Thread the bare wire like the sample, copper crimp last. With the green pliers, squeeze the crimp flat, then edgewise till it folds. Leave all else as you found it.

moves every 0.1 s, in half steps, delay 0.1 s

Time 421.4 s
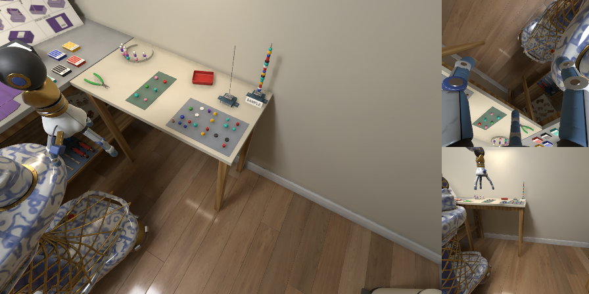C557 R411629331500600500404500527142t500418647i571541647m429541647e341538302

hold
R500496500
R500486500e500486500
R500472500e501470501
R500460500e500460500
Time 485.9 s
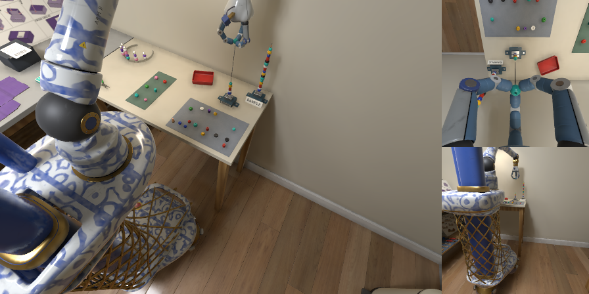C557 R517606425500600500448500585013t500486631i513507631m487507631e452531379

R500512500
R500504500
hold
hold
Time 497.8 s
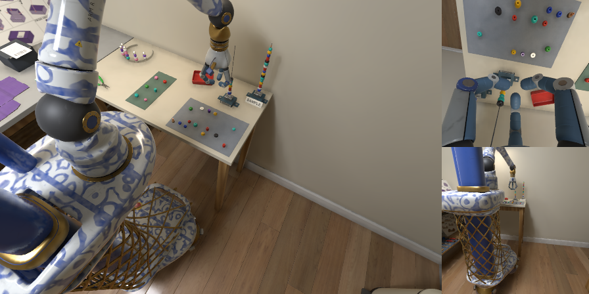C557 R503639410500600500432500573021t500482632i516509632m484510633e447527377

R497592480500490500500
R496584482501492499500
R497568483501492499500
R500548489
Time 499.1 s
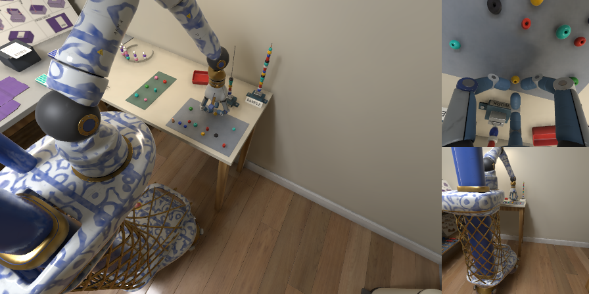C557 R502669404500600500424500566020t500482632i516509632m484509633e459541384

R500526497
R500520500
R501514501
R500508500
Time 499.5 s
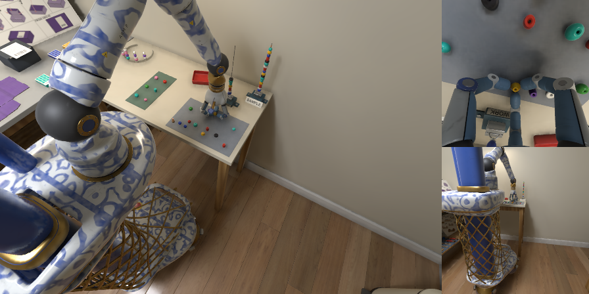C557 R502674404500600500425500566020t500482632i516509632m485509633e461544385

hold
Ri499500500
Rm499501500
Rt500502500i498499500m502499500
R500502500t500505500i496498500m504498500
R500504500
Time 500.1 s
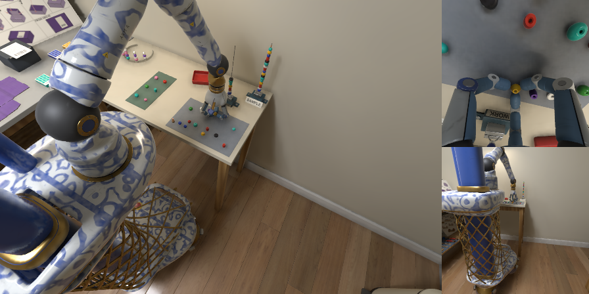C557 R502674404500600500425500566016t500484632i514508632m486508632e461544385

Rt500504501i496498501m504498501
Rt500500499i499499499m501499499
Rt500500499i498499498m502499498
hold
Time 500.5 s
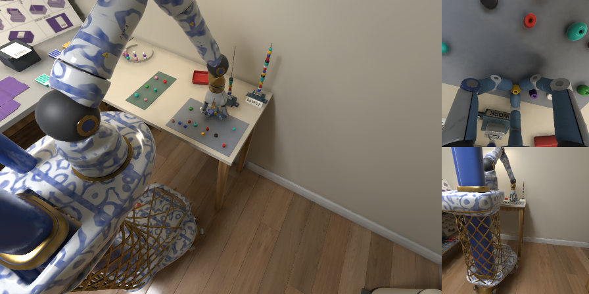C557 R502674404500600500425500566014t500485632i513507632m487507632e461544385

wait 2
Rt500502499i496498498m504498498
R500498500t500504498i493496496m507496496
R500482500
R500460500t500505497e477478497
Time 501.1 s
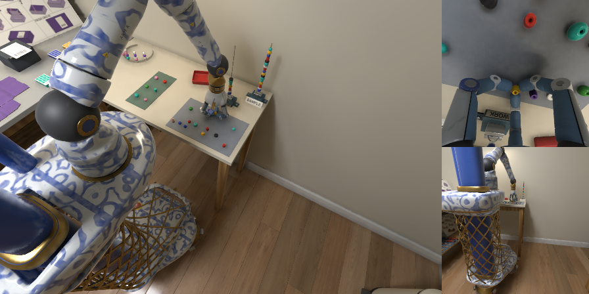C557 R502674404500600500425500566012t500485631i513507631m488507631e461543384

R500438503
R501420510
R506408517
R508404523
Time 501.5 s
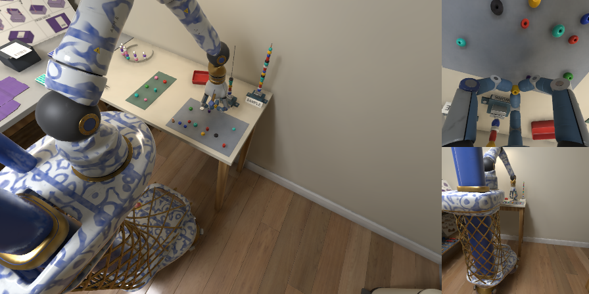C557 R502659405500600500425500566012t500486631i512507631m488507631e453534381

R507404524
R508402526
R510404524e472474483
R510404524
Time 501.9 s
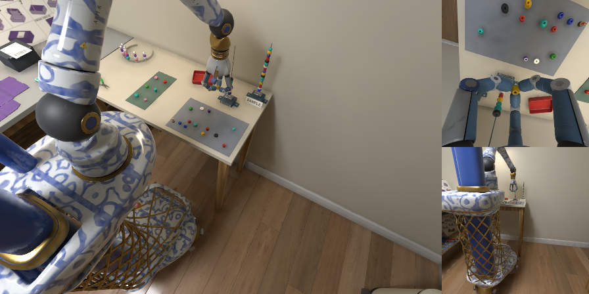C557 R504638410500600500425500566012t500486631i512507631m488507631e447526376

R508404526
R511404526
R518406530
R524408533
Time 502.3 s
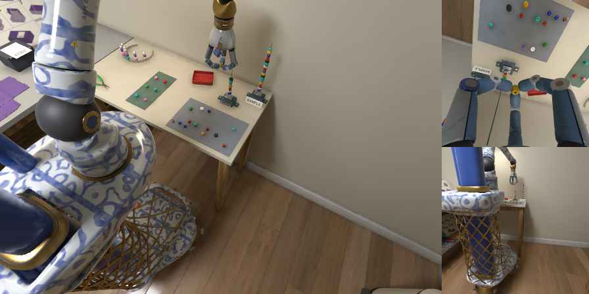C557 R506616416500600500425500566012t500486631i512507631m488507631e445523372

R532424533
R539442531e527526521
R541466527
R534488520
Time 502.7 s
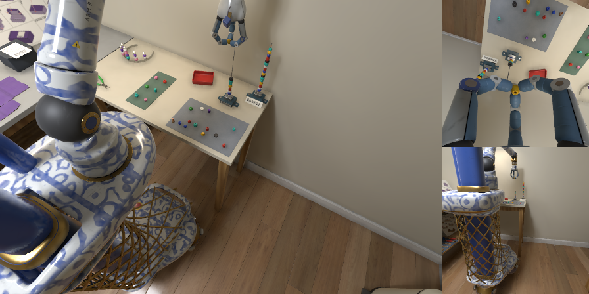C557 R512602422500600500425500566012t500486631i512507631m488507631e448525374

R518498510
hold
R500500500
hold
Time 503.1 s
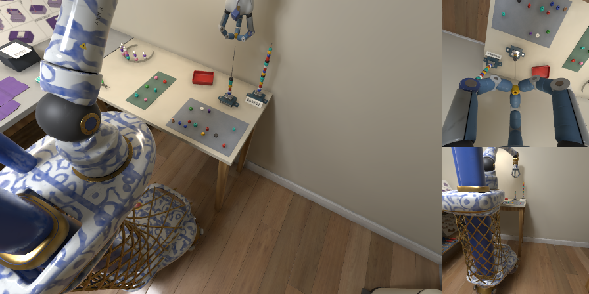C557 R517600425500600500425500566012t500486631i512507631m488507631e452529376

hold
hold
R501512501
R501524501
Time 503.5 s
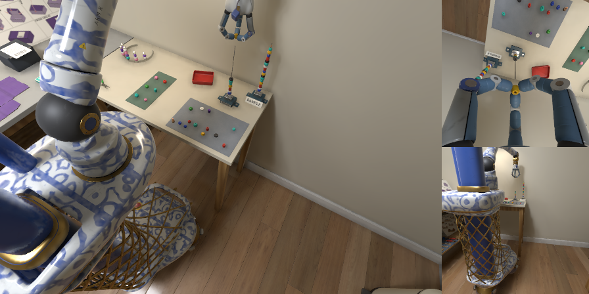C557 R517600425500600500425500566012t500486631i512507631m488507631e452529376

R501528501
R500528500
R500526500
R499524499
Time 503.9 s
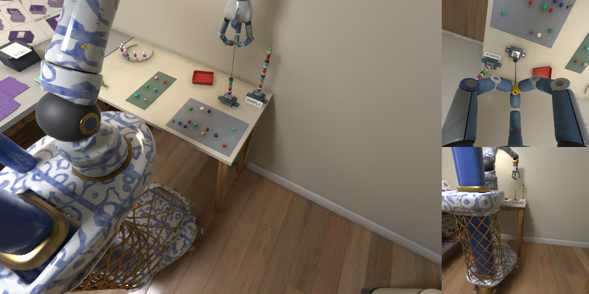C557 R517607425500600500425500566012t500486631i512507631m488507631e453530378

R500514500
hold
hold
Ri494495497
Rt500504498i496496497m505498497
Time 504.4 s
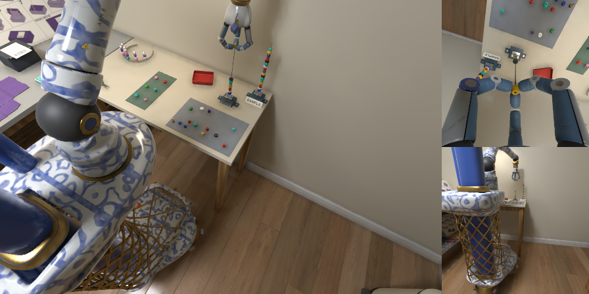C557 R517609425500600500425500566012t500486631i512507631m488507631e453531378

R500498500t500501499i498499499m502499499
Rt500499500i500501500m499500500
R500498500t500499500i501501500m499500500
Rt500498500m498501500
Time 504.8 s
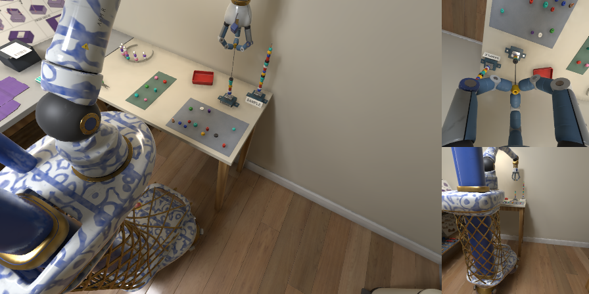C557 R517609425500600500425500566014t500484632i513507632m487507632e453531378

Ri501501499
hold
hold
R499482499i501500500m499501500
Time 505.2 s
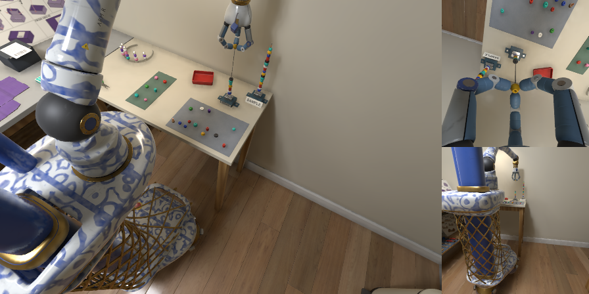C557 R517609425500600500425500566017t500483632i514508631m486508632e453531378

R497464497t500499501i501501501m499501501
R489460489
R476472479500498500500i501501501m499501501
R463502469500496500500
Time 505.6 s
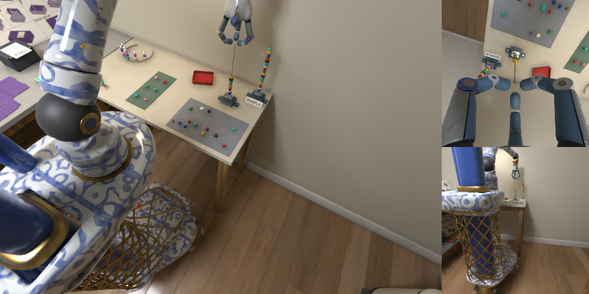C557 R515602424500600500424500565019t500482632i515509632m485509632e450526374

R456534461500494500500
R454556459500490500500e465474481
R452568457499486501500
R451574459499484501500
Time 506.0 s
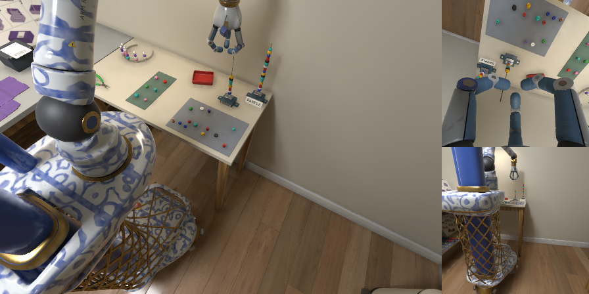C557 R506611415500600501420500561020t500482633i516509632m484509632e443520370

R452574460500484500500
R452576460499486499500
R454576459499488499500
R454576459500488500500
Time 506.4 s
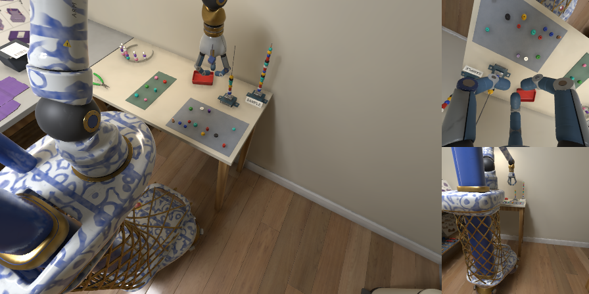C557 R497626407500600500415500552020t500482633i516509632m484509633e441518367

R454576459499488501500
R452576460499488501500
R452576460500488500500
R454576459500488500500e515514516
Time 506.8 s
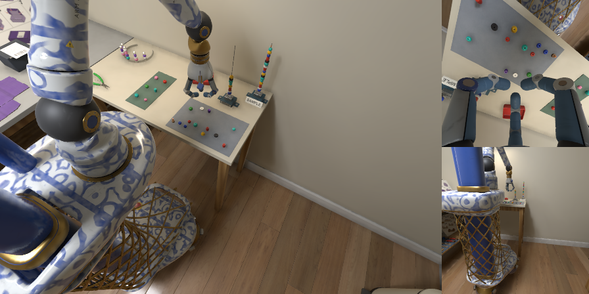C557 R485645396500600500410500543020t500482633i516509632m484509633e443519368

R455574460500488500500e521518519
R458570463500488500500
R462562467500490500500
R471546473500494500500
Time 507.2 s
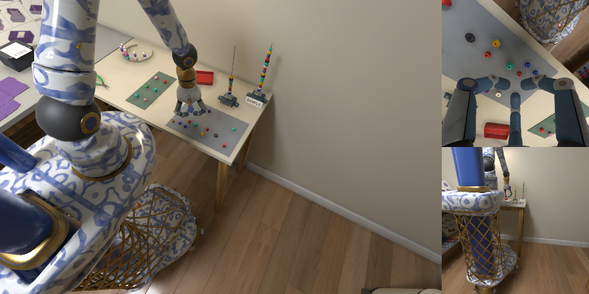C557 R477659389500600500406500535020t500482633i516509632m484509633e447523371

R479532481500496500500
R490516493
hold
R500498500
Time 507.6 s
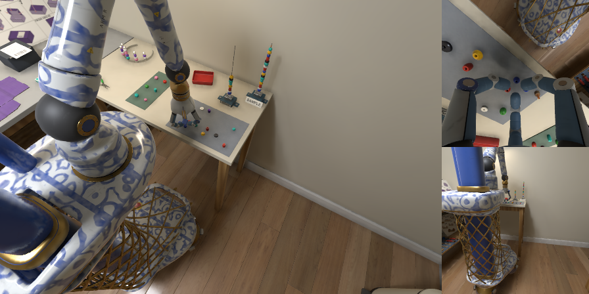C557 R472667384501600500405501532020t500482633i516509632m484509633e453526372

hold
hold
hold
R499510501t500501500i499499500m501499500
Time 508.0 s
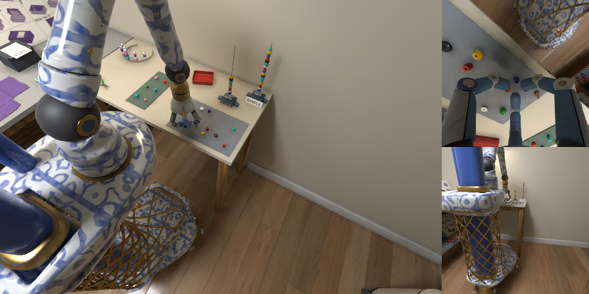C557 R472667384501600500405501532020t500482633i516509632m484509633e453526372

R497520503t500504498i496497498m505497497
R497526503t500501499i499499499m502499499
R499526501t500504498i495497497m505497497
R500520500t500499501i501501501m498501501
